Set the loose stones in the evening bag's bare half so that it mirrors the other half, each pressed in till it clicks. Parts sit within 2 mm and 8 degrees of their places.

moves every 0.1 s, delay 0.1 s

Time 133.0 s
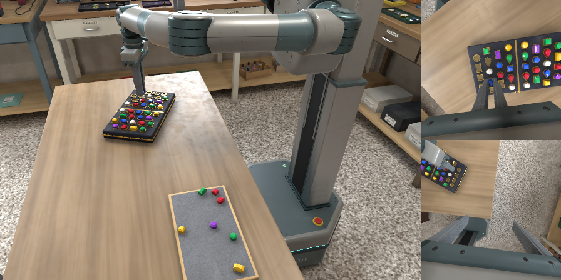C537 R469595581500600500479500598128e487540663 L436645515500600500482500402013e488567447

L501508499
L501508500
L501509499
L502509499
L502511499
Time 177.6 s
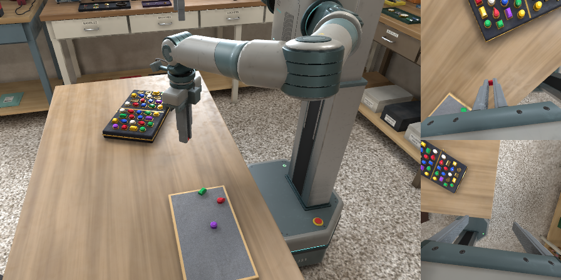C537 R469595581500600500479500598128e486540663 L478641447500600500541500591013e538559389

L462499581501493500500
L462499581501492500500
L462498580501492501500e435495562
L463499580500492501500
L462498580500492501500
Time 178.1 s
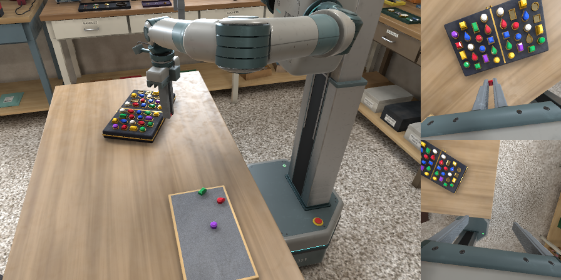C537 R469594581500600500479500598128e486540663 L462641479501600500531500595013e511556412

L462499580500493501500
L462500580501493501500
L463500579501493501500e459505575
L465501575501493501500e465505575
L471501561500494501500e474506563
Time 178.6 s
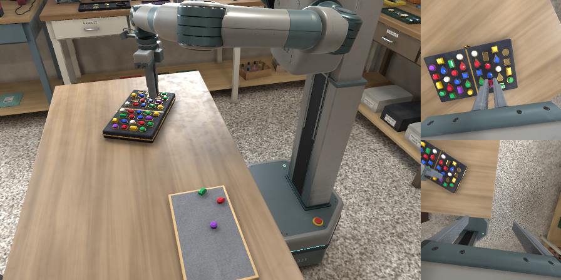C537 R469595581500600500479500598128e487540663 L447641511501600500522500598013e492557441

L480504544500495501500e483507546
L488506524
L495508509
L499506502
L501503499501500501500
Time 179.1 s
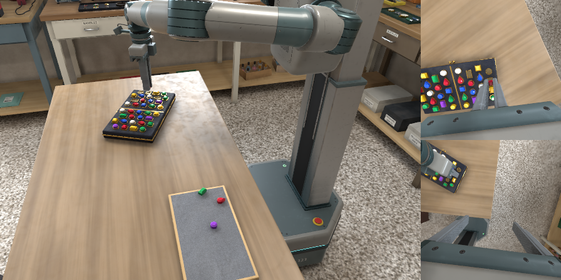C537 R469595581500600500479500598128e486540663 L441644522501600500517500599013e487559453

hold
L501499499
hold
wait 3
L502499498
L502499497
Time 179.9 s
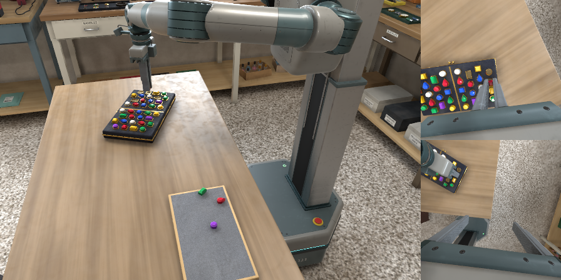C537 R469595581500600500479500598128e487540663 L441644522500600500517500598013e488560452

hold
hold
hold
hold
L501502500
L501505500
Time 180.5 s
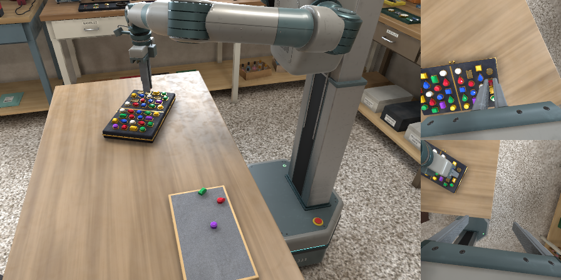C537 R469595581500600500479500598128e487540663 L441645522500600500517500598013e488560452

L501507500
L501508499
L501508499
L501509499
L501509499
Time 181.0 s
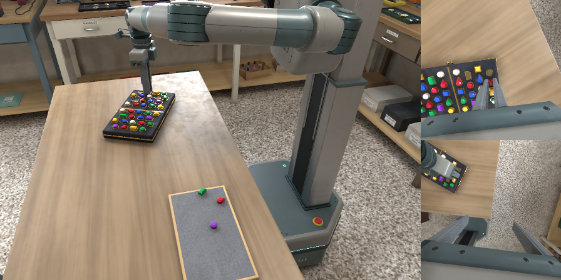C537 R469594581500600500479500598128e487540663 L441647522500600500517500598013e487561452

L501512499
hold
L501510499
L501505499
L501501499
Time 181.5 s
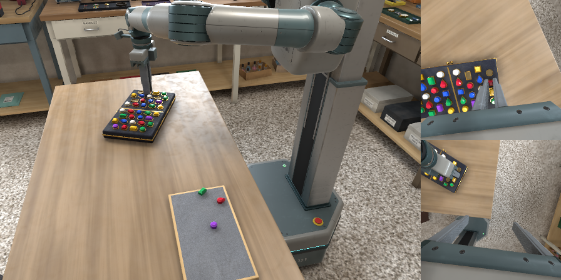C537 R469594581500600500479500598128e486540663 L441647522500600500517500599013e487562452

L501499499
hold
hold
hold
L501499499500500500510
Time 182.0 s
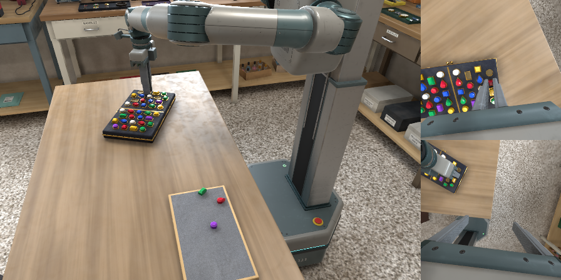C537 R469595581500600500479500598128e486540663 L441647522500600500517500599013e487562452

L501499499500500500506
hold
L502499500
L502495500
L502488500
L503484495500499500500
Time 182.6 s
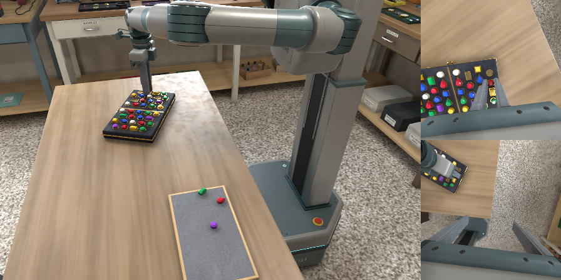C537 R469595581500600500479500598128e487540663 L441647522500600500517500599019e487561452

L507485486500497500500
L514490469500493500500
L522494449500488500500
L529496433500483500500
L534497424500481500500
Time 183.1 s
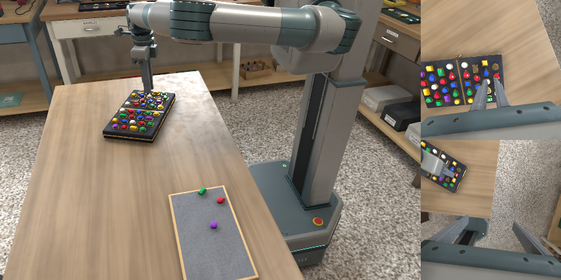C537 R469595581500600500479500598128e486540663 L445643512500600500509500600019e493557439

L535498421500480500500e540494431
L536499421500480500500e544494434
L536499421500479499500
L536499421500479499500
L536499420500479499500
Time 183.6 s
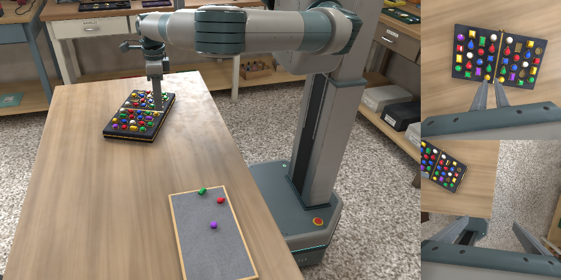C537 R469594581500600500479500598128e487540663 L459642481499600500481499598019e511555411

L536500420499480499500
L535499421499480499500e560504450
L535499421499480499500e563504454
L535499422500479500500e564506459
L536500421500479500500
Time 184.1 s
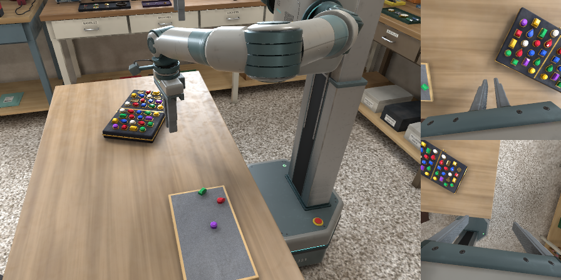C537 R469594581500600500479500598128e487540663 L472642449500600500454500589019e537557390

L535500421500480500500
L536501421499480499500
L535501422499480499500
L535503423499480499500e561514481
L531507432499482500500
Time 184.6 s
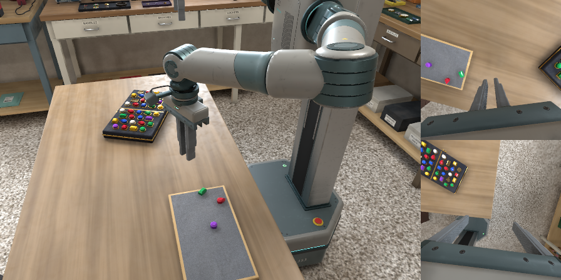C537 R469594581500600500479500598128e486540663 L486643417500600501431499573019e564563378

L524514447499486500500
L516517467499491500500
L508516483
L503511494
hold
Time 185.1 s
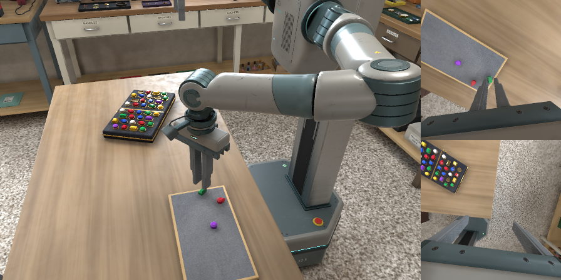C537 R469594581500600500479500598128e486540663 L494648400500600500421500561019e575567376

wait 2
L501499501
hold
L501499501
hold
L501499502
L501499503
hold
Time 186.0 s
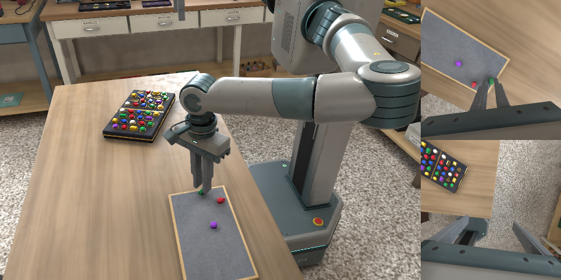C537 R469594581500600500479500598128e486540663 L494649400500600500421500561019e575568376

hold
hold
hold
L501505501
L501510500
L501511500
